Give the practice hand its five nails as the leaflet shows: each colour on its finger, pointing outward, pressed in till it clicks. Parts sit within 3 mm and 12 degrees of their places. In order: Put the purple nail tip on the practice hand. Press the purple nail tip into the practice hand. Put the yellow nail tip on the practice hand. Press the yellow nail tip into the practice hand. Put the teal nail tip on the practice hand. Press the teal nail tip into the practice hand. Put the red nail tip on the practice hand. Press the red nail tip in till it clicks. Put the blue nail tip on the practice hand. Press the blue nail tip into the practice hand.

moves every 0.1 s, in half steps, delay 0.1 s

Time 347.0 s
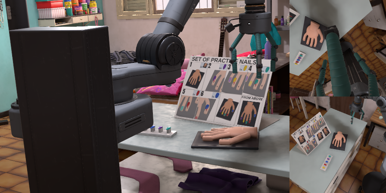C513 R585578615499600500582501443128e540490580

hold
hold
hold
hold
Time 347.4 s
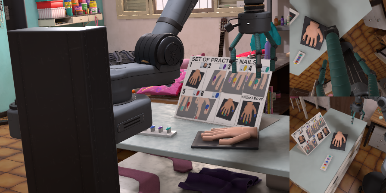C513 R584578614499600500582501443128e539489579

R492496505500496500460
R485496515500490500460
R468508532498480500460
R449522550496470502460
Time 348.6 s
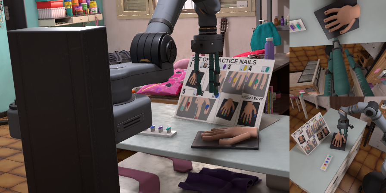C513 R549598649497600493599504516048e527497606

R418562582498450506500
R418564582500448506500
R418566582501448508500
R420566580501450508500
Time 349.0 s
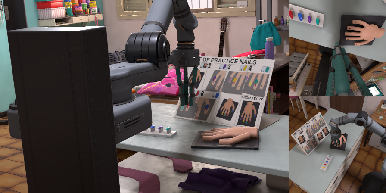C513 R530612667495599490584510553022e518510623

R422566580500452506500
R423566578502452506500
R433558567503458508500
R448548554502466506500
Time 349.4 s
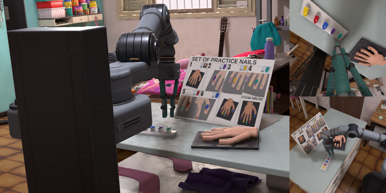C513 R513626684493599486559515580022e506529639

R469532536502478504500
R484518521502490502500
R497508510502496500500
hold
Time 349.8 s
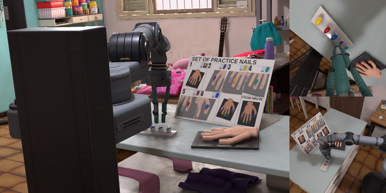C513 R506632690492599486546516587022e499544645

R502500502
hold
hold
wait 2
R502510500
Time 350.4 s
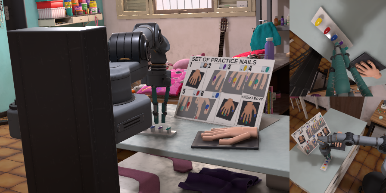C513 R506632691493599486546515587022e499545645

R502520500500502500500
R502524500
R500520502
R500514502
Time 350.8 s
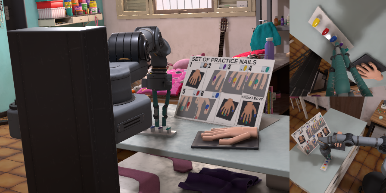C513 R507636691493599486547516587022e499548645

R500508502
R500504500
hold
hold
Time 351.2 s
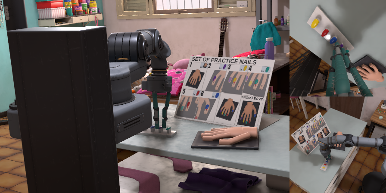C513 R507638691493599486547516587022e499550646

hold
R500500500500500500490
hold
hold
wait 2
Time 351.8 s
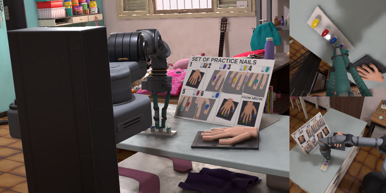C513 R507638691493599486547515587016e499550646

hold
hold
R500500500500500500506
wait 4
R500490500
R504476500500502500500
R518462497500512500500
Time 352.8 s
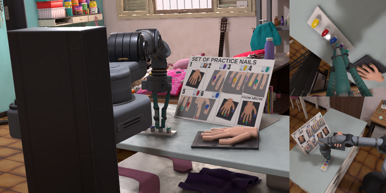C513 R507637691493599486547515587015e499549646

R537454489500526498500
R565454483504546498500
R591462477504564498500
R604472472504574500500
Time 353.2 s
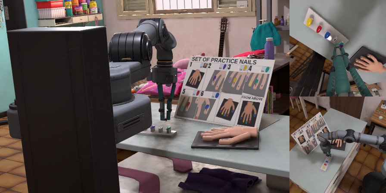C513 R515628689492599489564513576015e505539643

R604484472504576500500
R602496474502574500500
R604508474502574500500
R604518474502574502500
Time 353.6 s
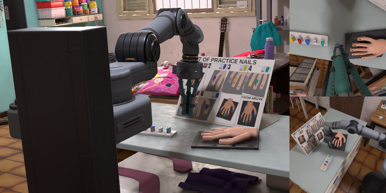C513 R537624683488599497595512530015e521534635

R599524477502570504500
R573522483502552504500
R545520491502534502500
R522510496500516500500
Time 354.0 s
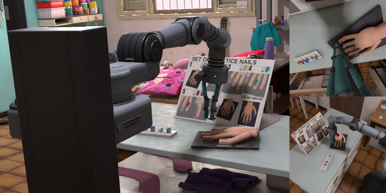C513 R558629678485599504597515481015e534542629

R508504499500504498500
hold
hold
hold
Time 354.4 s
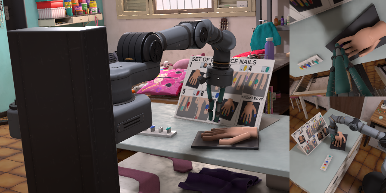C513 R560630677486599506595515474015e536544628

hold
hold
R490504501498500502500
R482510501498502504500
R482518501
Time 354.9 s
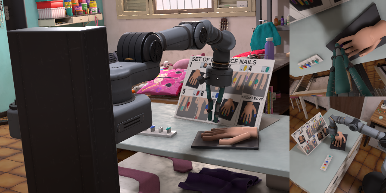C513 R559631677485599505595516474015e535545628

R488520501
R494518500
R498514500
R500510500
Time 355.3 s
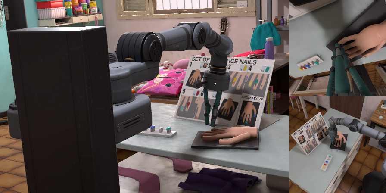C513 R557635678484599505595516473015e534545629

R502508500
hold
R500502500
R500502500500500500490
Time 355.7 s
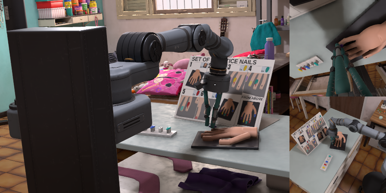C513 R557636677484599505595516473015e534547629

hold
hold
hold
hold
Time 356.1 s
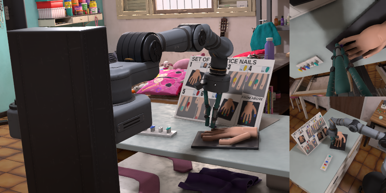C513 R557636677484599505595516473014e534547629

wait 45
R500502500
R502506500
R504510500
R504514498
R506516498
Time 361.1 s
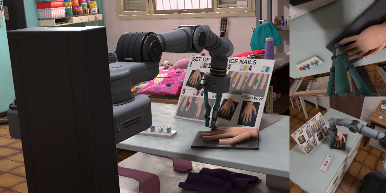C513 R557636677484599505595516473014e534548629

R504514498
hold
hold
hold
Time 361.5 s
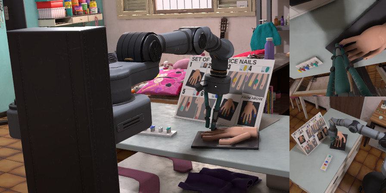C513 R557638677484599505595517473014e535549629

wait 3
R504512498
hold
R502510500
R498506500498500500510
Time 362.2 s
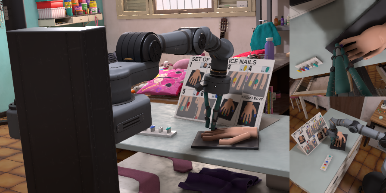C513 R557638677484599505595516473014e535550629

R498504500498500500505
hold
hold
hold
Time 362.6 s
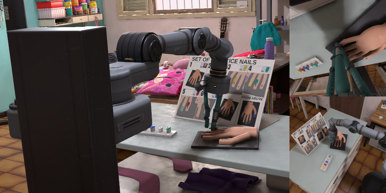C513 R557638678485599504595516473019e534550629

R500494500
R500486500
R504484498502498500500
R508488497502496500500
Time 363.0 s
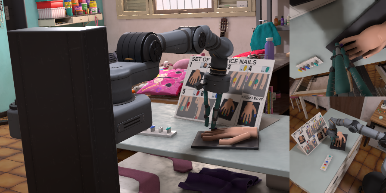C513 R557636678484599504595516473019e534549629

R508492497
hold
hold
R498502500500500500481
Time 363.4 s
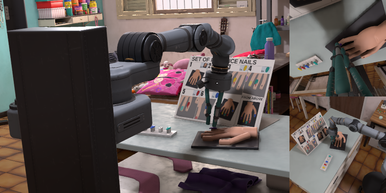C513 R558635677484599505595516475019e535547628

hold
R500500500
hold
hold
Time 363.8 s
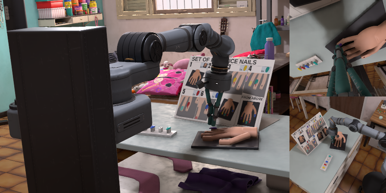C513 R558635677484599505595516475002e535547628

hold
hold
R500508500
R500514500
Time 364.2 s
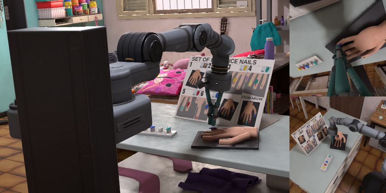C513 R558635677484599505595516475002e535547628

R500520500
R500520500
R500514500
hold
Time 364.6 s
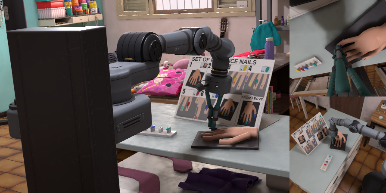C513 R558637677485599505595516475002e535550628

hold
hold
R500498500
R498484502498498500521
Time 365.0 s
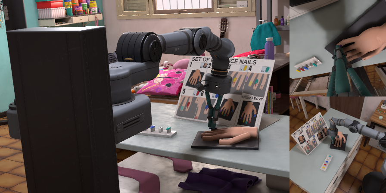C513 R558637677485599505595516475002e535550628

R488468505500494500500
R471460510502486498500
R441462518502472496500
R414470530504456494500e449436522
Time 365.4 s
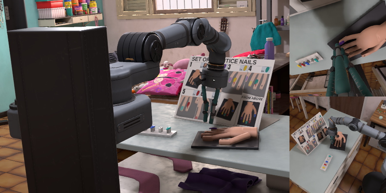C513 R554631679485599505597515482019e533542629

R396476536504448494500e438448527
R392480536502446494500e430466525
R390486538501444492500
R390494538502444494500
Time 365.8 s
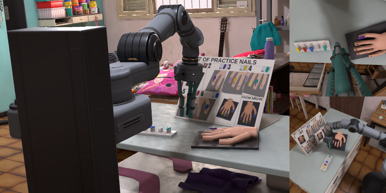C513 R531626686490599502597510522023e520530635

R388504536502444494500
R390510538502444494500
R388514538500444496500
R390518538500446496500
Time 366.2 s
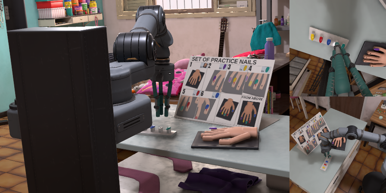C513 R507627695494600499579505561023e503530641

R396522536500448496500
R408524531500454496500
R437520523500468496500
R465514515500480498500
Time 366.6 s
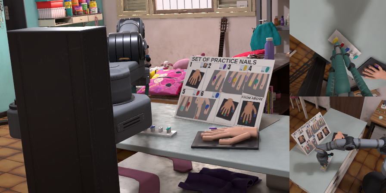C513 R485631702498600497552504585023e485540647

R486508507
hold
hold
hold
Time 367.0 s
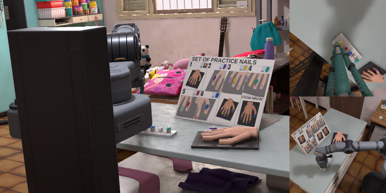C513 R482633703499600497547503588023e481544649

hold
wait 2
R502510500
R502520500500498502500
R502524500
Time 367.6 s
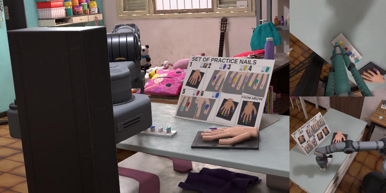C513 R483634703498600497547504588023e481545649

R500520500
R498514500
R500508500
R500504500
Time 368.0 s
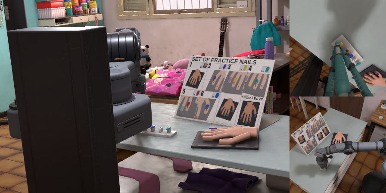C513 R483638703498600497546504589023e481548649

hold
R500500500500500500490
R500500500
hold
hold
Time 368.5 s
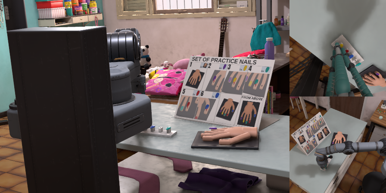C513 R483638703498600497546504589018e481549649

hold
hold
R500500500500500500506
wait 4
R500490500
R502478500500502500500
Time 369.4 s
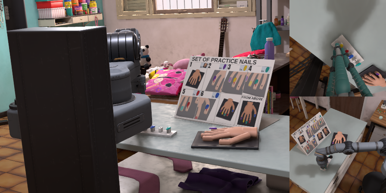C513 R483638703498600497546504589017e481549649

R512466495500508500500
R525462486500514500500
R552462474500528500500
R578466464500542500500
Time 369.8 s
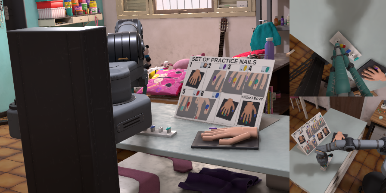C513 R487631701498600498553503585017e484541648

R593472457500552500500
R597478453500556500500
R597484453498556502500
R599490453498556500500e571480463
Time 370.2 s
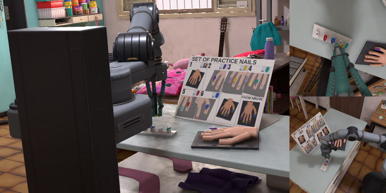C513 R507625692497600499582502557017e498527641

R601498453500556500500e572486467
R601504453500556500500
R599508455500556500500
R597514455498554500500
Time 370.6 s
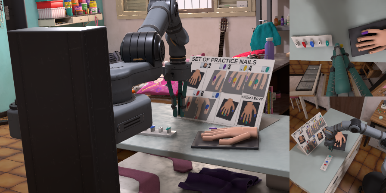C513 R529625681497600500598503517017e513523634

R593518455498552500500
R583520460500546500500
R560516472500534500500
R533512486500520500500
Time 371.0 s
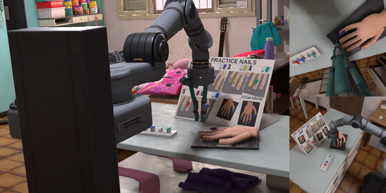C513 R548629672496600500598504480017e526525628

R514508495
hold
hold
hold
hold
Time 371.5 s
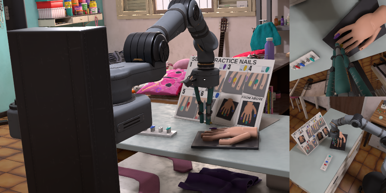C513 R551630671496600501597504474017e529526627

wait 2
R496506500
R490512501500498500500
R488518501
R492520501
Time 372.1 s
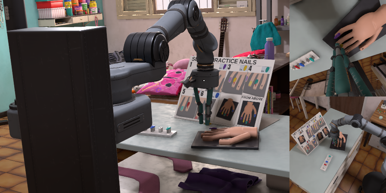C513 R550632671496600500597504475017e529527627

R496520500
R500516500
R500510500
R500508500
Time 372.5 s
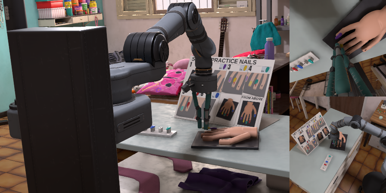C513 R549636671496600500597504475017e529529628

hold
hold
R500502500500500500490
hold
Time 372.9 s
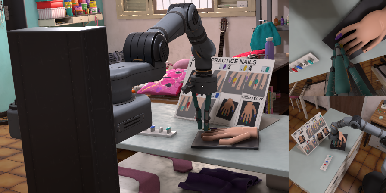C513 R549636671496600501597504475017e529530629

hold
hold
hold
hold
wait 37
